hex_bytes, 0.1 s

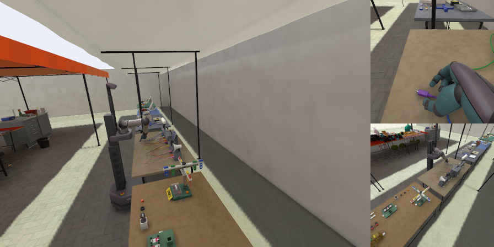R -733 848 2250, -56 83 4, 8 0 100, 16, tips 15 25 124, 16 69 125, 6 43 74, -10 40 66, -21 40 59. Base. Camera 882, -1 27 96, 100 5 0

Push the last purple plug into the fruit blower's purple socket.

7FA80883F800800800D5F800800800800800800800800800800800800800800800800800800
